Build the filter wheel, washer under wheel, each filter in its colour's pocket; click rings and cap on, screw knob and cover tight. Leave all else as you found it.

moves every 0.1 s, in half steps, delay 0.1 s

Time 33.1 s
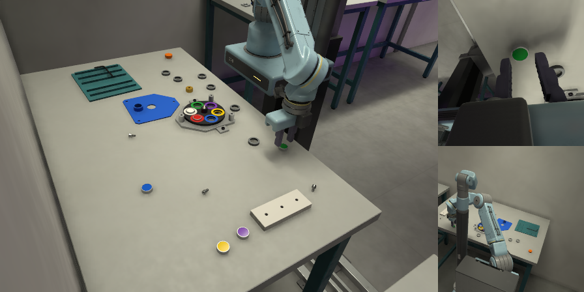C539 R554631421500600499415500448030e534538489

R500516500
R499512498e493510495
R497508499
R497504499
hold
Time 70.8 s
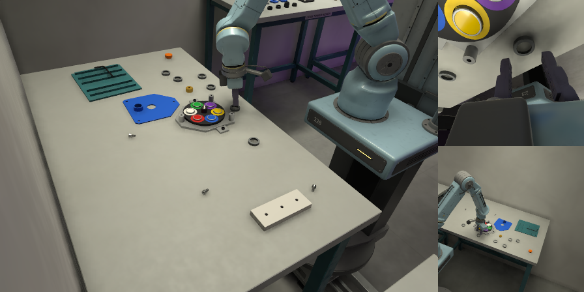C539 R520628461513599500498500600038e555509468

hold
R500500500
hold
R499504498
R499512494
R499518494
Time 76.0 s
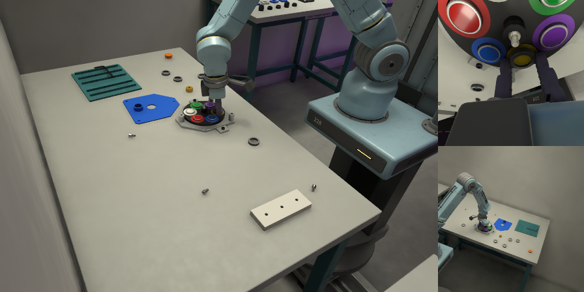C539 R507631450512599501498499600030e548515462

R500500500
hold
R499500498
R500498496
R500494496
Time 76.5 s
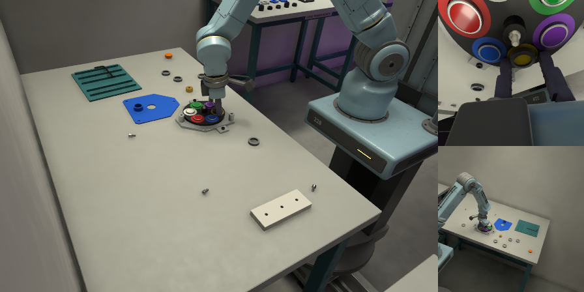C539 R507630450512599501498499600035e548515462

R501488497
R499482510499500503500
R495478528500500504500
R490480552500500507503
R487488574498500513500
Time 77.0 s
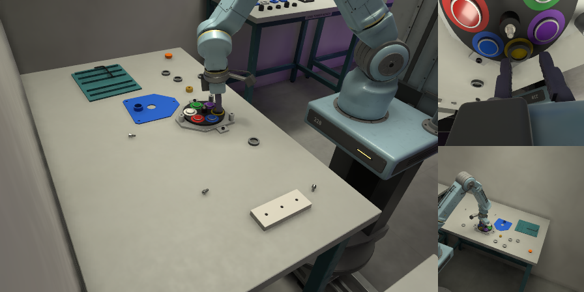C539 R507627452511599501498499600035e551512463

R485492590498500517500
R485496594500500516500
R484502592500500516500
R484506592500500516500
R485510587500500516500
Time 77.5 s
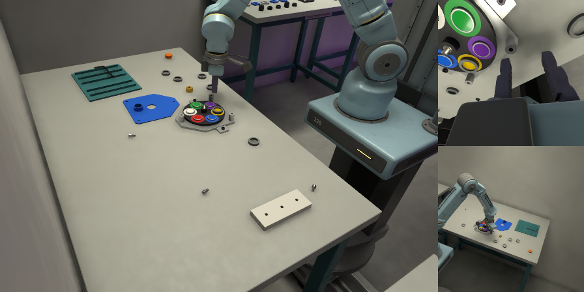C539 R503625472499600500497500600038e554510476

R486516577499500514500
R489520557499500510500
R495520535501500506500
R497514515
hold
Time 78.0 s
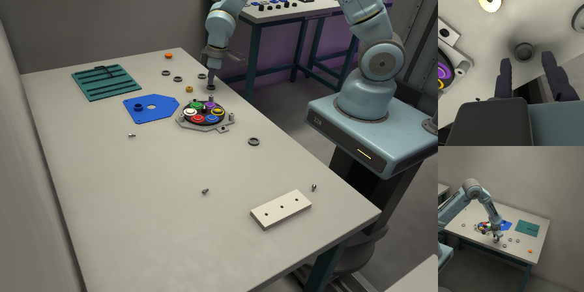C539 R500629492487599499497500600038e554512488

hold
hold
R500510496
R500518493
R501520495
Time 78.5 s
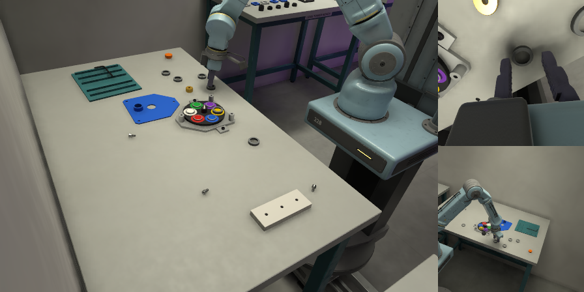C539 R500631493486599500497500600038e553513488

R500516500
R499514503
R499510503
hold
hold
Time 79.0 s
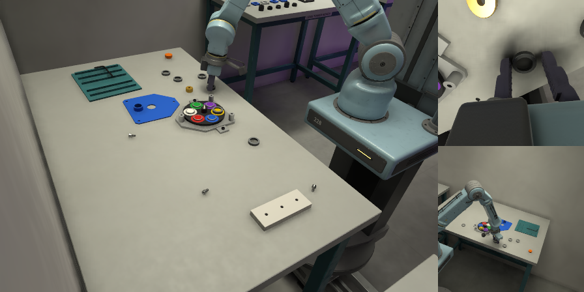C539 R500635493486599500497500600038e550515489

R500500500500500500482
hold
hold
hold
hold
hold
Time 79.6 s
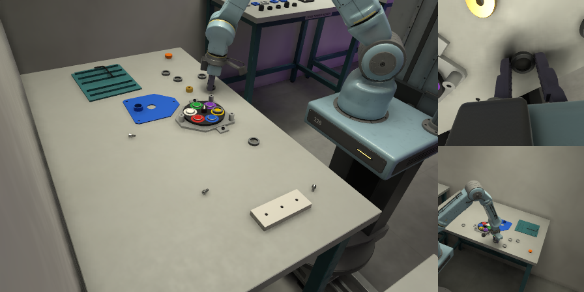C539 R500635493486599500497500600030e550515489

hold
hold
R498482492
R494464481
R485458449
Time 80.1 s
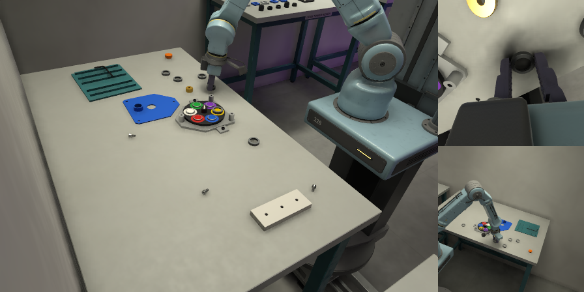C539 R499634492486599500497500600029e551515488

R477464419
R473474400
R470482400
R473494405
R475502413
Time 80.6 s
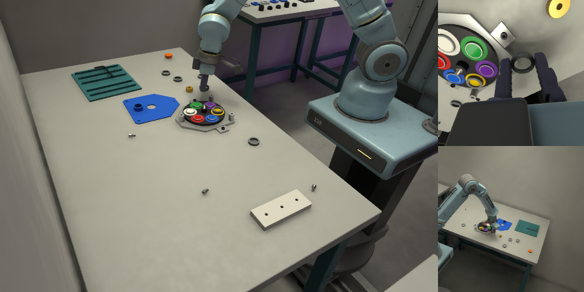C539 R494625471486599500497500600029e552511473

R483510438
R490516467
R495512487
hold
hold
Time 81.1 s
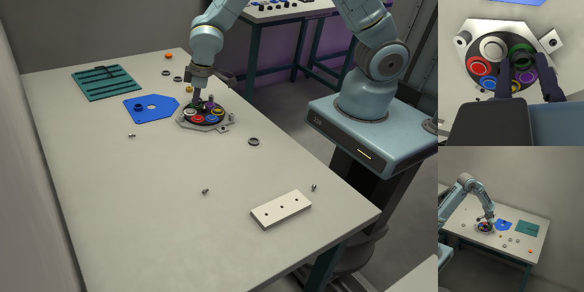C539 R489627457486599500497500600029e549514464

hold
R500508500
R500516500501500502500
R500524500
R500524500
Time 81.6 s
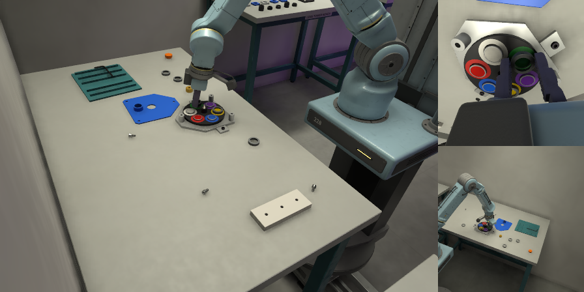C539 R489629457485599500497499600029e548515463

R498524501
R498530501
R498532501
hold
R498524501
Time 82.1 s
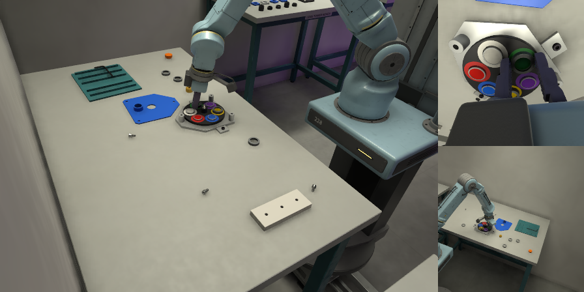C539 R489630457484599500497499600029e547516463

R498514501
R500508500
R500502500499500498509
hold
hold
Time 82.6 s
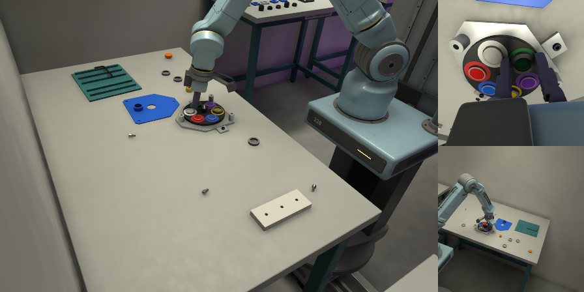C539 R489630457485599500497500600030e547516463

R500500500500500500508
hold
hold
hold
hold
R500500500500500500510
R500500500500500500505
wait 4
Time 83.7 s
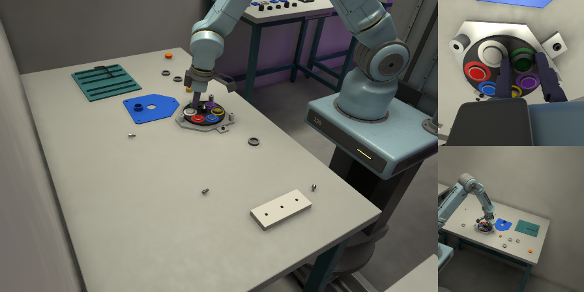C539 R489630457485599500497500600030e547516463

hold
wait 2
R499500498
R500494496
R501488497
R500474500
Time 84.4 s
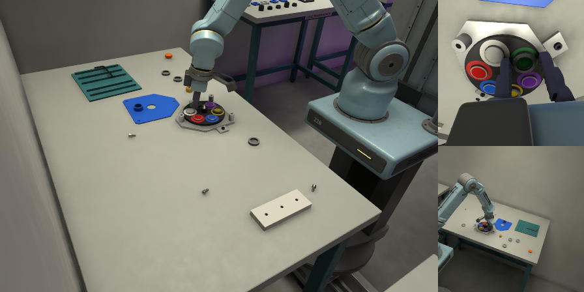C539 R489630456485599500497500600035e547516463

R500454500
R516450484500508500503
R545464458502518499500e542468469
R566486439502526499500e546470451
R577498433500528500500e544476440
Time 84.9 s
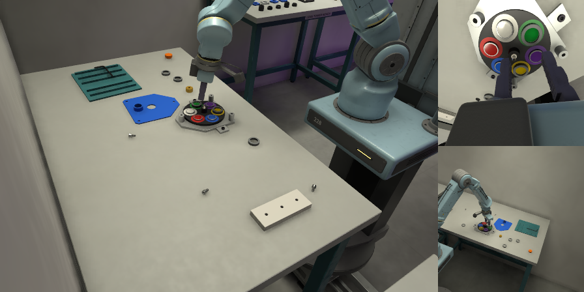C539 R496619450485599502506499600038e555509460

R579506429500530500500e545480433
R578508430499530498500e543486434
R578510430499530498500e546490435
R579510429500532500500e547494434
R572516436500528500500
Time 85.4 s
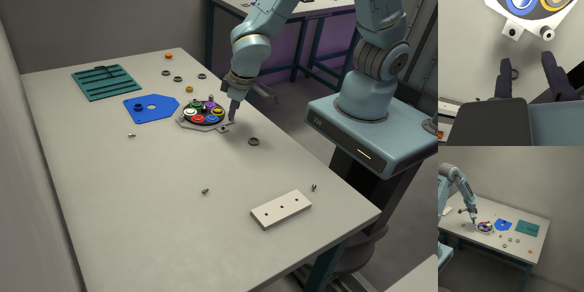C539 R517621431486599505534500594038e568504443

R560528447500522500500
R540538465500516500500
R516536484
R503526498
hold
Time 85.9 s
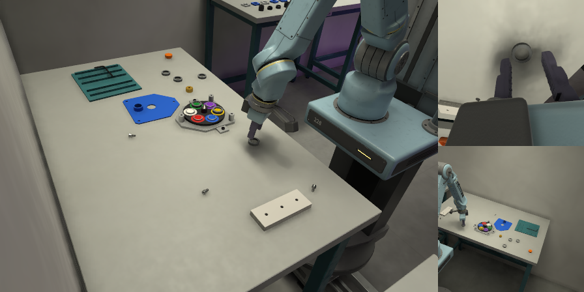C539 R528628421487599507548500588038e573507429

R500502500
hold
hold
R498508497
R496516493499500498500
R497520495
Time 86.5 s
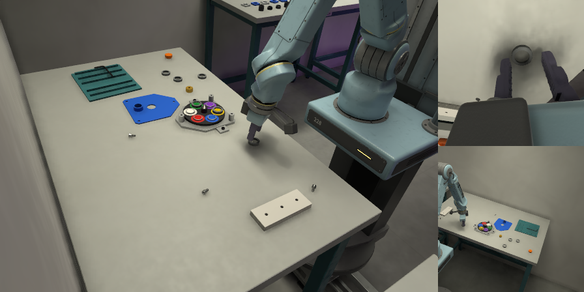C539 R528630421487599507548500588038e571508428

R500518500
R502514503
R502510503
hold
R501502502
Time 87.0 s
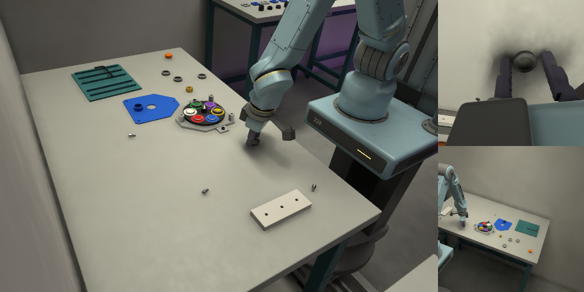C539 R528635421488599506548500588038e568510427

R500500500500500500482
R500500500
hold
hold
hold
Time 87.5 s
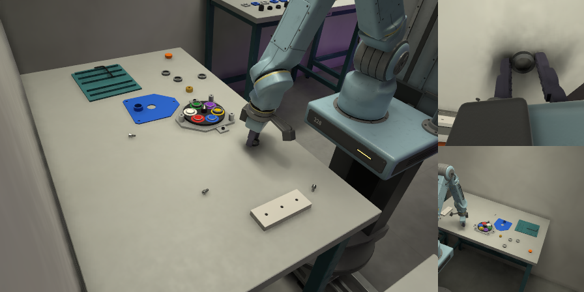C539 R528635421488599506548500588030e568511427

hold
hold
hold
R500480500
R495460503500498500500
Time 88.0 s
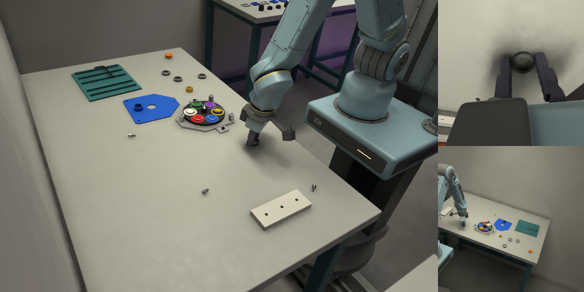C539 R528635421488599506548500588030e568511427

R471448514500488500500
R444452527500478500500
R422468538500468500500
R410484545500462500500
R403494549500462500500
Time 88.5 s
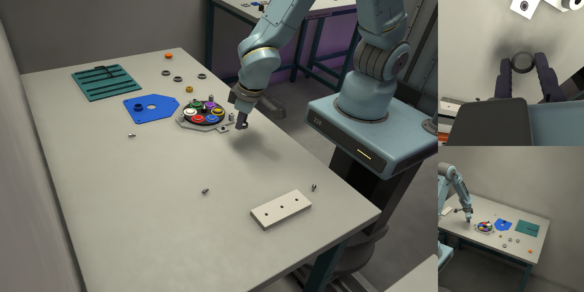C539 R518624426487599505534500594030e568506438

R406496549498462501500
R412500544498464501500
R425508538500470500500
R455520521500482500500
R486526508
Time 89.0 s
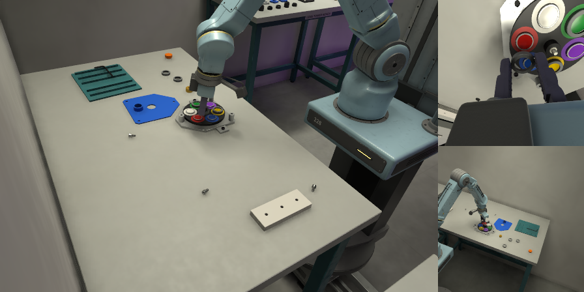C539 R493623439487599500500500600030e553512453

R500518500500498500500
hold
hold
R499510498499500503500
R499518498500500504500
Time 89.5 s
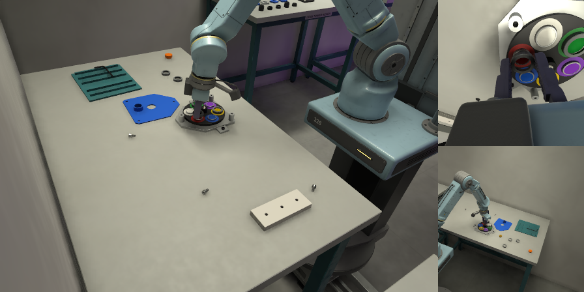C539 R491627440487599499497500600030e550515454

R500522500
R500522500
R498526501
R498534501
R498536501
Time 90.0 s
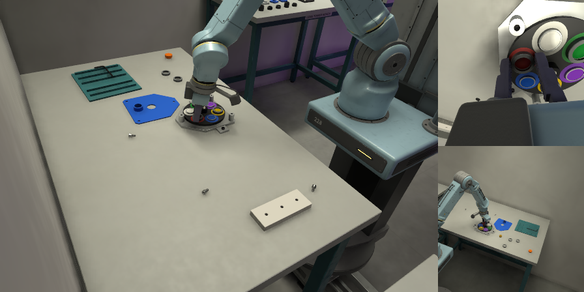C539 R491630440484599500497499600030e548516452

R499532498
R500524500
R500514500
R502508499
R502502499499500498508
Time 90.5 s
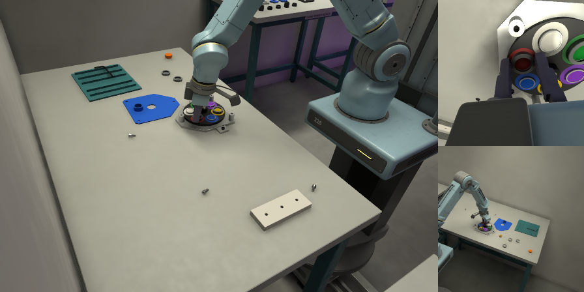C539 R491630440484599501497499600030e548517452

hold
hold
hold
hold
hold
R500500500499500498510
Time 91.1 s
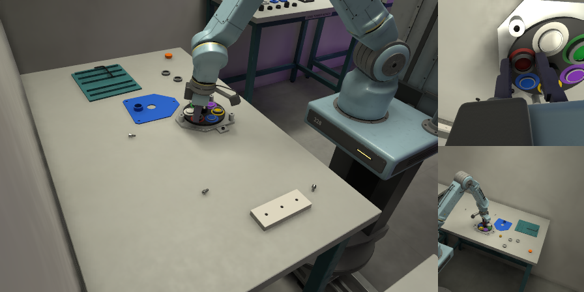C539 R491630440485599500497499600030e548516453

R500500500499500498504
hold
R501502502
R502500499
R500498496
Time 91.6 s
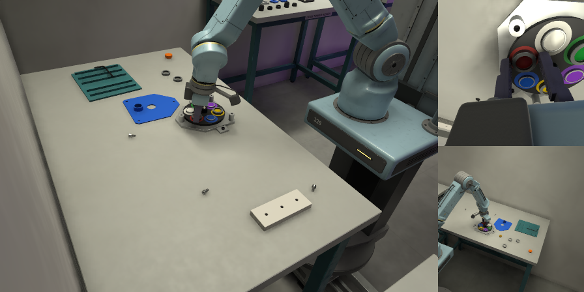C539 R491630440485599500497500600035e548517453

R500494496
R499488498
R496482514499500503500
R489476536
R480478565499502503503
